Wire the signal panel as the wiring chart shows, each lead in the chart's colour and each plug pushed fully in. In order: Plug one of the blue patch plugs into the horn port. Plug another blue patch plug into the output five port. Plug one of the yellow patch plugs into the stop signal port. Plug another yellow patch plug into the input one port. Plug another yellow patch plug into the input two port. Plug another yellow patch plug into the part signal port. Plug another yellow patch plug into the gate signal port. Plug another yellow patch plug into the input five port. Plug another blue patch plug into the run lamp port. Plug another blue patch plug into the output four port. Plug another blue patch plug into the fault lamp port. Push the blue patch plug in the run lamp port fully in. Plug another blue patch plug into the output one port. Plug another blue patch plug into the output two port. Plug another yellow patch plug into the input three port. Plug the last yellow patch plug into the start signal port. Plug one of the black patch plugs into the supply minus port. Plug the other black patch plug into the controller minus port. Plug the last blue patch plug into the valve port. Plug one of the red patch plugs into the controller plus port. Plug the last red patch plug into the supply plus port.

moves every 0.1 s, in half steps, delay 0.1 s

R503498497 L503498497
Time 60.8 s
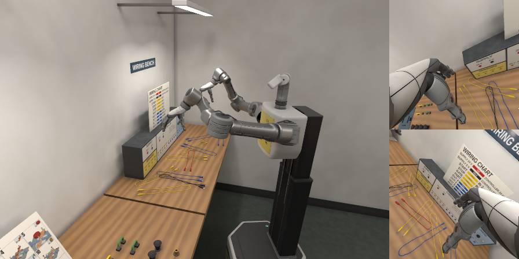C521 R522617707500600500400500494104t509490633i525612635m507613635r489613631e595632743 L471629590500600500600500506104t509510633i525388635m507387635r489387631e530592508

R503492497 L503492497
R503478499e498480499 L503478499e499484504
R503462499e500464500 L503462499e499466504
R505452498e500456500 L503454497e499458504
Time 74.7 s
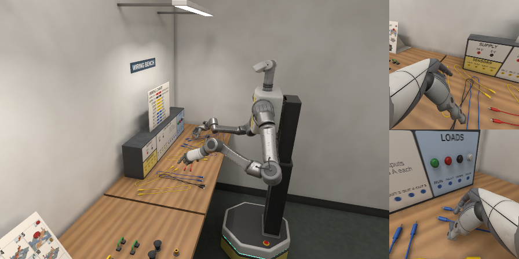C521 R503718763448580470451500587012t516530622i518571624m506547580r489543572e630692752 L493682586480580556594499535073t509510633i517388634m507453581r490456571e601661519

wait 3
R487504495
R473510492
R464514489500502500500
R464520489e463502486
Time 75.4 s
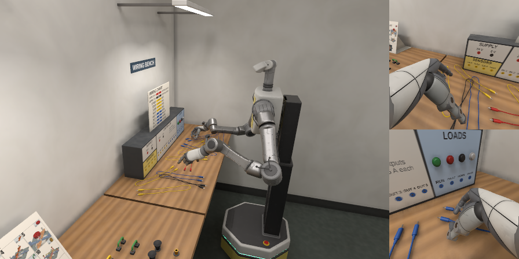C521 R499720762448580470451500587012t516530622i518571624m506547580r489543572e625693750 L493682586480580556594500535073t509510633i517388634m507453581r490456571e601661519

R476524491e476502491
R491524497
R500520500
R502516501
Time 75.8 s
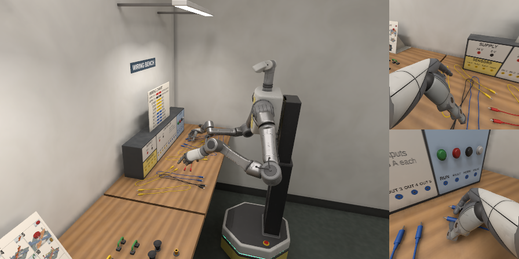C521 R494725760448580471451500587012t516530622i518571624m506547580r489543572e621693748 L493682586480580556594499535073t509510633i517388634m507453581r490456571e601661519

R502512501
hold
hold
R501506503
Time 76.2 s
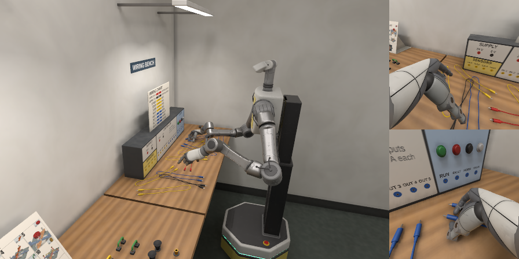C521 R494727760447580471451500587012t516531622i518571624m506547580r489543572e621693748 L493682586480580557594500535073t509510633i517388634m507453581r490456571e601661519

Rt500500501i499500500
hold
Ri500499500
R504504501t500504500i500495500
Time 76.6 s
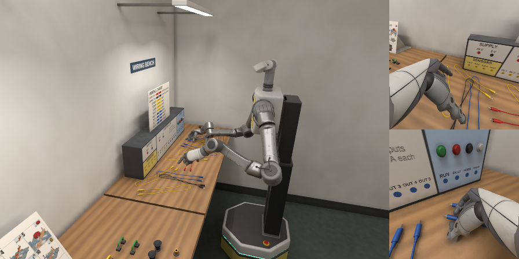C521 R494727760447580471451500587012t516531622i518570623m506547580r489543572e621693748 L493682586480580557594499535073t509510633i517388634m507453581r490456571e601661519

R504502501
R501500503t501504500i501495500
Rt501504500i501495500
Ri500495500
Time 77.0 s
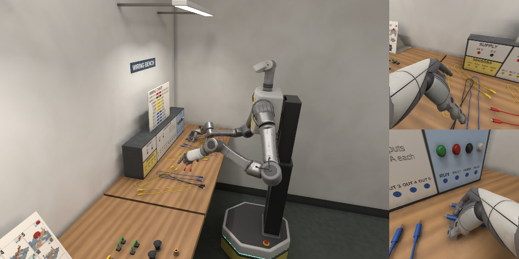C521 R494727760447580471451500587005t517535622i519566624m506547580r489543572e621693748 L493682586480580556594499535073t509510633i517388634m507453581r490456571e601661519

Rt500504500i500495500
Rt500504500i500495500
Rt499500500i500499499
Rt500504499i501495497m500501499r500500498
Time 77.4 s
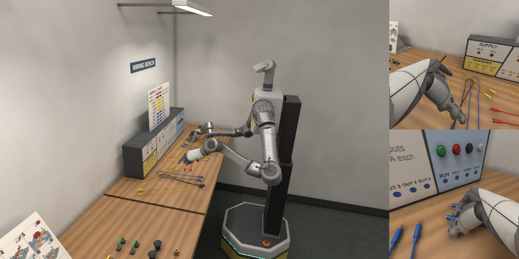C521 R494727760447580471451500587001t518538622i519562624m506546580r489543572e621693748 L493682586480580556594500535073t509510633i517388634m507453581r490456571e601661519

Rt501508497i502491495m500500497r500500497
Rt500505498i501494497m500500496r500500497
Rt500504499i500496499r500500497
Rt500504499m500500497r500500497
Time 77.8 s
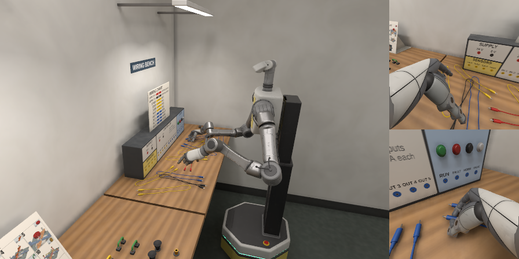C521 R494727760447580471451500587000t518538622i519561623m507547576r489543569e621693748 L493682586480580556594499535073t509510633i517388634m507453581r490456571e601661519

Rt500504499m500500497r500500497
Rt500504499m500500497r500500497
R502496501t500504499m500500497r500501497
R502486501
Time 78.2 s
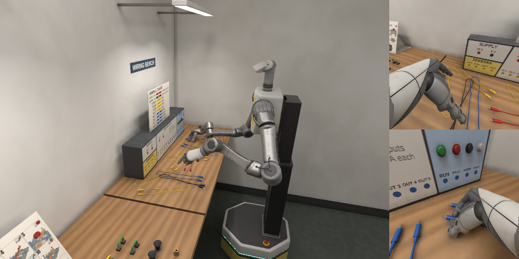C521 R494727760447580471451500587000t518538622i519561624m507547572r489544565e621693748 L493682586480580556594499535073t509510633i517388634m507453581r490456571e601661519

R502470501500502500500t500505499i501495498m500501497r500501498
R504452501500506500500
R504438508496516499500t500505498m500501498r500501498e483496500
R502428524493532495500t500506498i501494498e466498489
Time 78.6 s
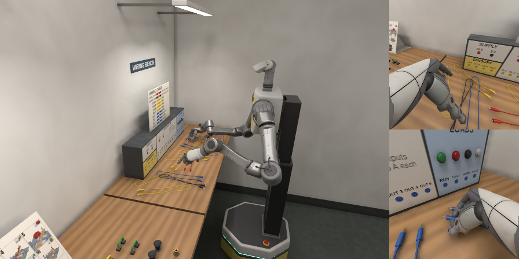C521 R494717761446580473457501590000t518538622i519561624m507548569r489545562e620693748 L493682586480580556594500535073t509510633i517388634m507453581r490456571e601661519

R502430546491546495500t500507498i501493497r500501499e448498479
R503452567491552495500t501508497i502492496e446496480
R503474582491552497500t501510496i502491495r499501499e445492486
R502492591488552498500t501511496i502490495m500501499e444488490
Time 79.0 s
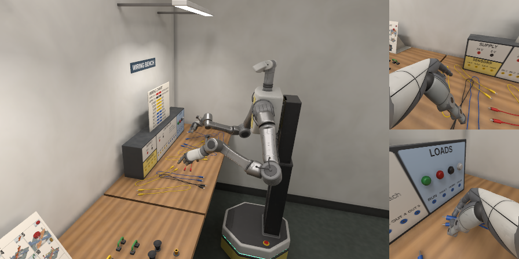C521 R494707775441580488492509599000t518539622i520561624m507548568r489546561e610692744 L493682586480580556594499535073t509510633i517388634m507453581r490456571e601661519

R497502593488552498500t501511496i501489494e440484495
R488512589490550498500t501511496e432476500
R476520581494544500500t501511496e430472504
R463524559498524499500t501511496
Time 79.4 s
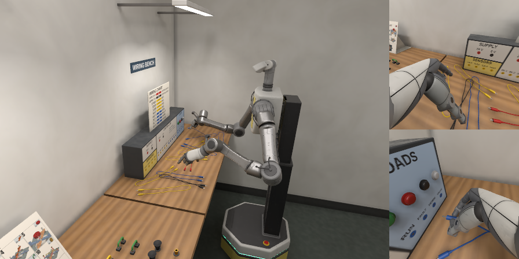C521 R492708793440580501524517596000t518539622i519560623m507549568r488547560e596688744 L493682586480580556594500535073t509510633i517388634m507453581r490456571e601661519

R459526536500508500500
R469520520
R479512511
R490506505
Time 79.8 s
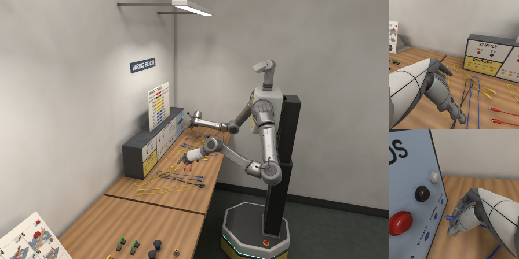C521 R484714800440580504530518594000t518539622i519560623m507549567r488547560e589684746 L493682586480580556594499535073t509510633i517388634m507453581r490456571e601661519

R495502502t501510496i502490495
Rt500507498i501493497
Rt500505499i501496499
Ri501496498
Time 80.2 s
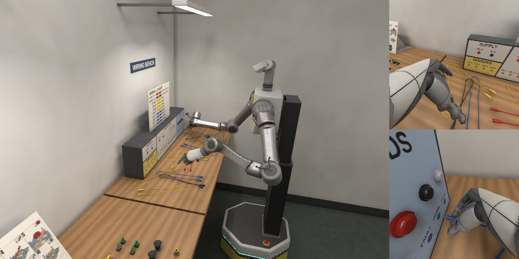C521 R483714800440580504530517594000t518539622i519561624m507549567r488547560e588683746 L493682586480580556594499535073t509510633i517388634m507453581r490456571e601661519

Rt500505498m500499501
Ri501495497r501500501
hold
hold
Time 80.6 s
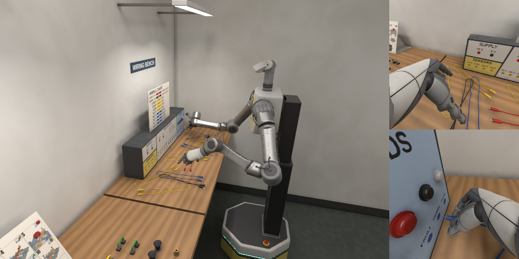C521 R483714800440580504530517594000t518539622i519561624m507548568r489547561e588683746 L493682586480580556594499535073t509510633i517388634m507453581r490456571e601661519

R498498499500502496500
R494496500498502493500
R491496501
R492496504
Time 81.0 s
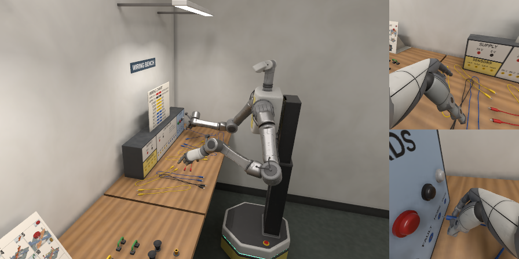C521 R482714800443582504532517593000t518538622i519561624m507548568r489547561e585681746 L493682586480580556594500535073t509510633i517388634m507453581r490456571e601661519

R494498504
R494498504
hold
R500498500
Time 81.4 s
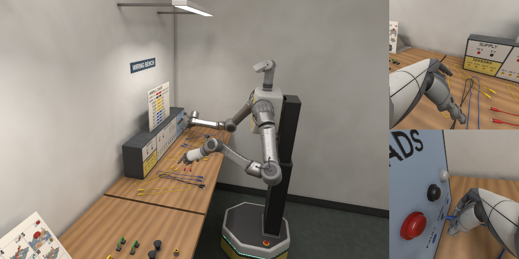C521 R480714801443582504532517593000t518538622i519561624m507548568r489547561e583680746 L493682586480580556594500535073t509510633i517388634m507453581r490456571e601661519

hold
hold
R502498501
hold
hold
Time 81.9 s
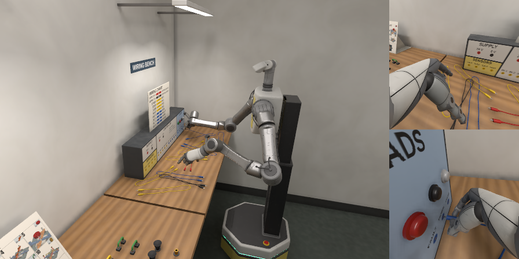C521 R480714801443582504532517593000t518539622i519561624m507548568r489547561e583680746 L493682586480580556594500535073t509510633i517388634m507453581r490456571e601661519

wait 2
R499498502t501508497i501492496m500500501
Rt502511496i502489495
R497498501t501512496i502488495m500501500
R492498504t501511496r500500499
R488498504t502513495i502487493m500500499
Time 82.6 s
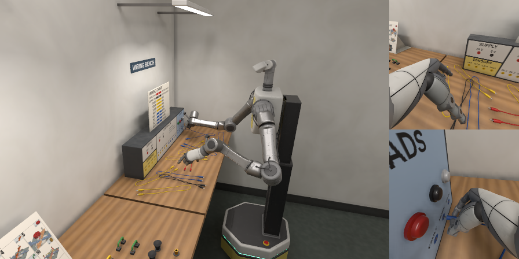C521 R479714801443582504532517593000t518539622i520561624m507549569r489547561e582680746 L493682586480580556594500535073t509510633i517388634m507453581r490456571e601661519

R488498504t502516494i503485492
R486498503t502518492i503483490
R486498503t503520491i500481488
R490500503t503522489i497479486
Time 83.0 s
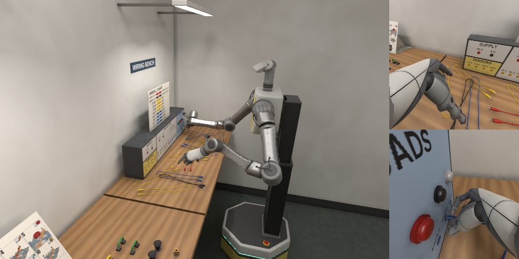C521 R477714802443582504532517593000t518540622i524560624m507548568r489547560e580678746 L493682586480580556594500535073t509510633i517388634m507453581r490456571e601661519

R497502501t504525487i503476483
Rt504525487
Rt504525487
Rt504526488
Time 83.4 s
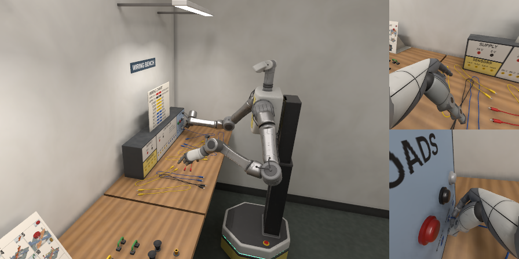C521 R476713802443582504532517593000t518539622i519561624m507548568r489547560e579677746 L493682586480580556594500535073t509510633i517388634m507453581r490456571e601661519

Rt504526488
Rt504526488
Rt504526487
R497504501t504526487
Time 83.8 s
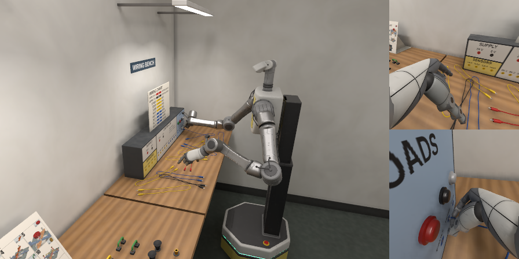C521 R476713802443582504531517593000t518539622i519561624m507548568r489547560e579677746 L493682586480580556594500535073t509510633i517388634m507453581r490456571e601661519

R496504500t504526487
Rt504526488i505476484
R496504500t504526488
Rt504526488
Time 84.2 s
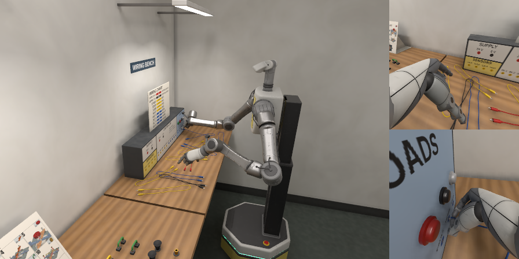C521 R476713802443582504532517593000t518539622i519561624m507548568r489547560e579677746 L493682586480580557594500535073t509510633i517388634m507453581r490456571e601661519

Rt504526488
Rt504526488
Rt504526488
Rt504526488
Rt504526488
Rt504526487
R497504501t502514495i502487493
R503504499t500500501i500499500
R505504498t500499500i500501500
hold
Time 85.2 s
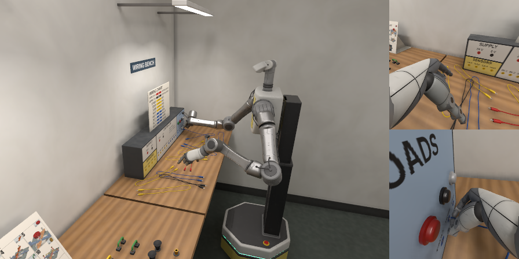C521 R476714802443582504532517593000t518539622i519561624m507548568r489547560e579678746 L493682586480580556594499535073t509510633i517388634m507453581r490456571e601661519

Rt500498500i500502500
Rt500498500
Rt499495500i499506500m500500501r500500501
Rt499492500i499510499m500499506r500498505
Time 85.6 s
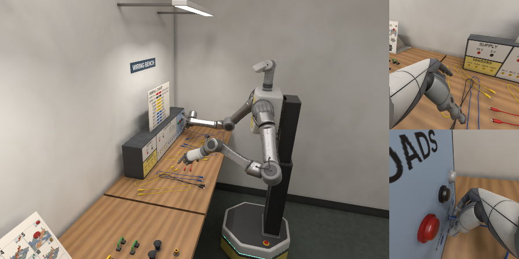C521 R476714801443582504531517593006t517535622i518566624m507548569r489547561e580678746 L493682586480580556594500535073t509510633i517388634m507453581r490456571e601661519

R508500501501500503500t499494500r500497507
R517502500502500507500t500498500i500503500m500500507r500497507
R520502499501498509500m500500506r500499506
R511500500i500499500m500500505
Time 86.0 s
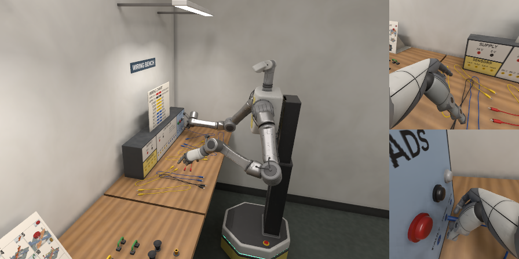C521 R479715801439579505530518594012t516531622i518571624m507547578r489543570e584681745 L493682586480580556594500535073t509510633i517388634m507453581r490456571e601661519

hold
R500504500m500500502
Rm500500501
hold
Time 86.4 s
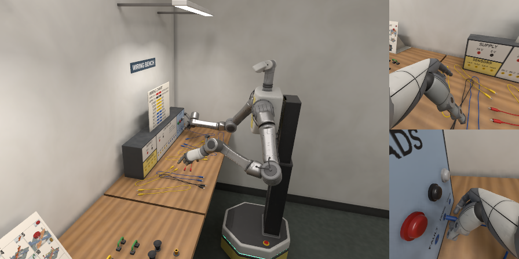C521 R478715801439579505530518594012t516531622i518571623m507547580r489543571e584681745 L493682586480580556594499535073t509510633i517388634m507453581r490456571e601661519

Rt500501500i500499500
Rt501504500i500495500
R502500501
Rt501504500i501495500
Rt501504500i501495500
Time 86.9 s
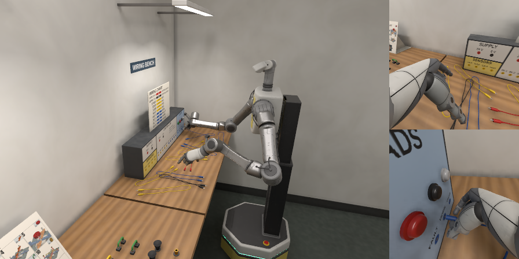C521 R478715801439579504530518594006t517535622i518567624m507547580r489543571e584681745 L493682586480580556594500535073t509510633i517388634m507453581r490456571e601661519

Rt501504500i501495500
Rt501504500i500495500
Rt500499500i500498500
Rt501509497i502491495m500500499r500500499
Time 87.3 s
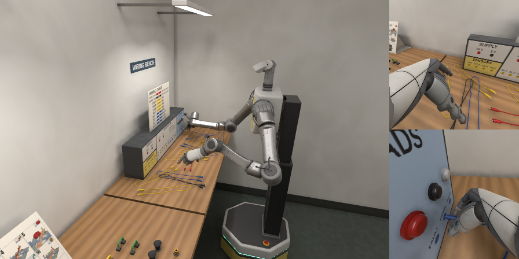C521 R478715801439579505530518594001t518538622i519563624m507547580r489543571e584681745 L493682586480580556594500535073t509510633i517388634m507453581r490456571e601661519

Rt502519492i504482489m500500496r500500497
Rt503526487i505476484
Rt503525488i505477485m500500497r500500497
Rt503525489m500500497r500500497
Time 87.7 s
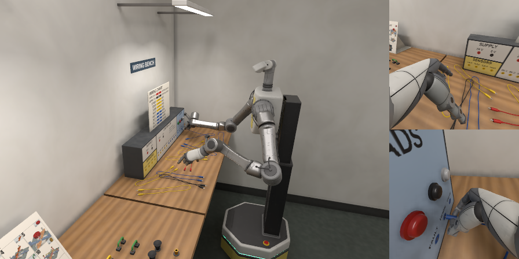C521 R478715801439579504530518594000t518539621i519561623m507547576r489544568e584681745 L493682586480580556594499535073t509510633i517388634m507453581r490456571e601661519

Rt503525489m500500497r500500497
Rt503525489m500500497r500500497
Rt503525488m500500497r500501497
Rt502525488m500500497r500501497
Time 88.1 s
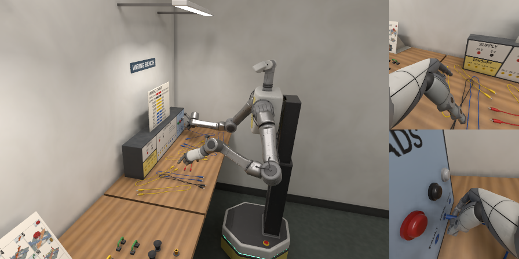C521 R478715801439579504530518594000t518540622i520561623m507547572r489544564e584681745 L493682586480580556594499535073t509510633i517388634m507453581r490456571e601661519

Rt502525488m500500497
Rt502525488m500501497r500501498
Rt502525488
R499498502t502525489r499501499
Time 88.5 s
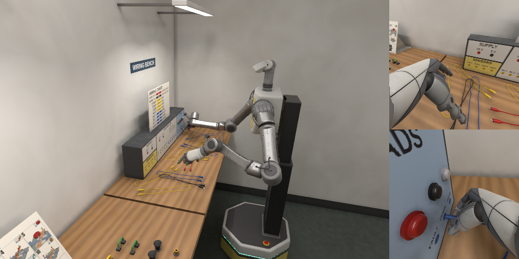C521 R478715801439579504530518594000t518540621i520561623m507548568r489545561e584681745 L493682586480580556594499535073t509510633i517388634m507453581r490456571e601661519

Rt502525489r499501499
R495498502t502525489
R490498503t502525488
R488498504t502525488
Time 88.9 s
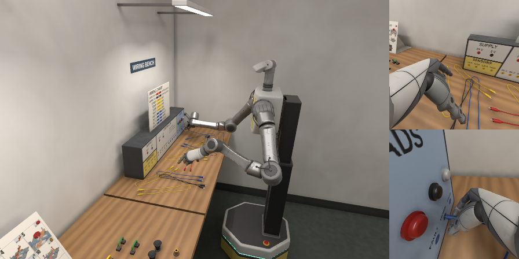C521 R478715801439579505530518594000t518540621i519561623m507548568r488546560e583680745 L493682586480580557594500535073t509510633i517388634m507453581r490456571e601661519

R485498505t502525488
R487498506t502525489
R490498505t502525489i504478486
Rt502525489
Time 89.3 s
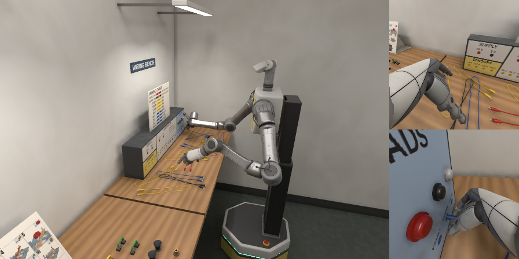C521 R477715802440580505530518594000t518539621i520561622m507548568r488546560e582679745 L494682586480580557594500535073t509510633i517388634m507453581r490456571e601661519

Rt502525488
Rt502525488
Rt502525489i504477486
Rt502525489
Rt502525489
Rt503525489
Rt503525489
Rt503525489
Rt503525489
R492498504t501513496i502488494
R497498503t500501500i500499500e497494507
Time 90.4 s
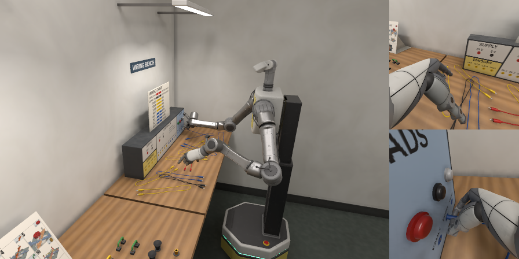C521 R477715802439579505530518594000t518539621i519561623m507548568r488546560e582680745 L493682586480580557594500535073t509510633i517388634m507453581r490456571e601661519

Rt500499500i500501500e500496506
R499500502500500500500
R502498501t500500499
R504494500t500500499i500501500
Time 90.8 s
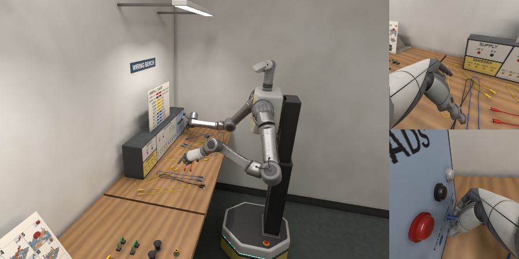C521 R476715802439579505530517594002t517537621i519563623m507548568r488546560e582679746 L493682586480580556594499535073t509510633i517388634m507453581r490456571e601661519

R508482501t499496500i499505500m500500501r500500501
R516460504t499493501i499508500m500499506r500498505
R534448500502496501500t499494501m500498508r501497507
R557446489503486499500t499497501m500499508r501498507
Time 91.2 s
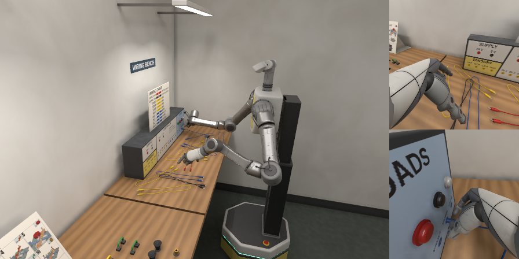C521 R480708802439579505529517594011t517531622i518570623m507547574r489544565e585681747 L493682586480580556594499535073t509510633i517388634m507453581r490456571e601661519

R573452476505472498500m500500506r500499506e580532519
R580462464509458499500r500500504e603534528
R575472447511448500500i499500501e608530525
R561478429510444502500e601520521
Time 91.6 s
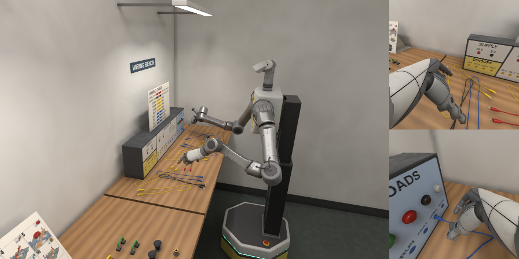C521 R496699793440580493501510599012t516530622i518571623m507547579r489543571e606688751 L493682586480580557594499534073t509510633i517388634m507453581r490456571e601661519

R545494419510442502500
R535518419510442502500
R526540435507450503500m500500501
R515558465505460504500
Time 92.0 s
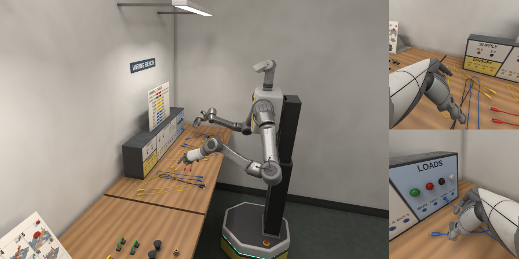C521 R504702776446581476462502592012t516530622i518571624m507547580r489543571e625690754 L493682586480580557594499535073t509510633i517388634m507453581r490456571e601661519

R506558489503474503500r500500501
R503542497499488502500
R503524499
hold
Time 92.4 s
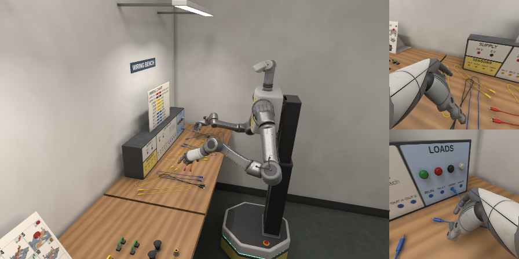C521 R504712774448580471451500587012t516530622i518571624m507547580r489543572e629691755 L493682586480580556594499535073t509510633i517388634m507453581r490456571e601661519

R502502501
hold
hold
hold
hold
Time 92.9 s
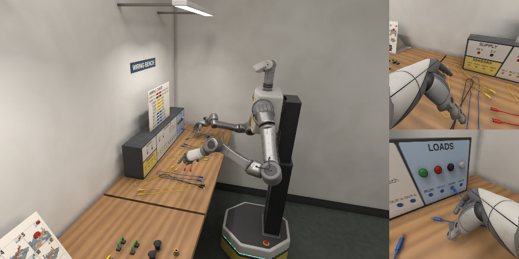C521 R504712774448580470451500587012t516530622i518571624m507547580r489543572e630691755 L493682586480580556594500535073t509510633i517388634m507453581r490456571e601661519

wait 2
R486506497500498500500
R469516491e470500500
R456522488499496502500
R452524486
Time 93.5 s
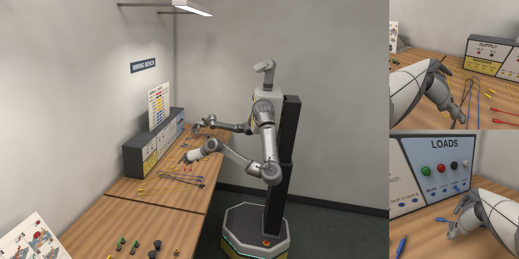C521 R498716772448580469449501586012t516530622i518571624m507547580r489543572e624691755 L493682586480580556594499535073t509510633i517388634m507453581r490456571e601661519

R452526486502496501500
R456530488502496501500
R469532491
R487530495
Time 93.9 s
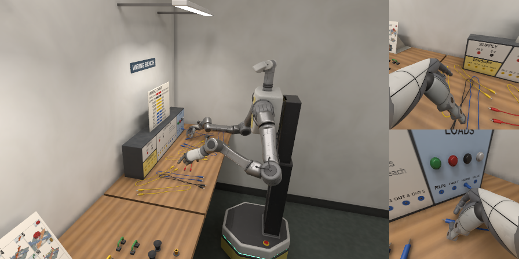C521 R488723770449580468447500585012t516530622i518571624m507547580r489543572e615691751 L493682586480580556594499535073t509510633i517388634m507453581r490456571e601661519

R498522499
R502516501
R502510501
R502506501
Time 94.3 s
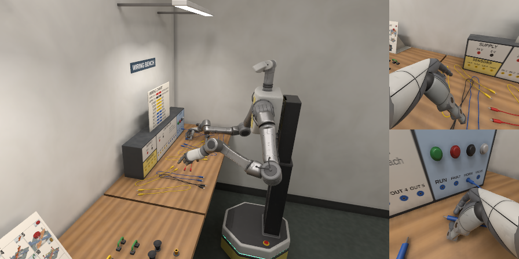C521 R488727769449580468447500585012t516530622i518571624m507547580r489543572e615691749 L493682586480580556594500535073t509510633i517388634m507453581r490456571e601661519

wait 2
Rt500502500i500498500
Rt501505500i501494500
hold
Rt501505500i501495500
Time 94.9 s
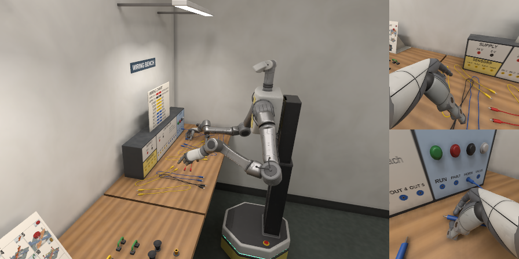C521 R488727769449580469448500585006t517534622i519567624m507547580r489543572e615691749 L493682586480580556594499535073t509510633i517388634m507453581r490456571e601661519

Rt501504500i501495500
Rt500504500i500495500
Rt501504500i500495500
Rt500502500i500498499
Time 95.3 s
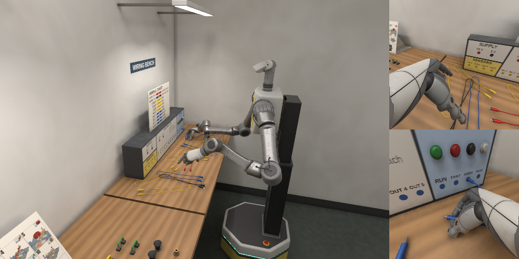C521 R488727769449580469448500585001t518538622i519562624m507547580r489543572e615691749 L493682586480580556594500535073t509510633i517388634m507453581r490456571e601661519

Rt500506498i501494497m500500497r500500497
Rt501510496i502490494
Rt501511496i502489494m500500496r500500497
Rt501510497i502491496m500500497r500500497
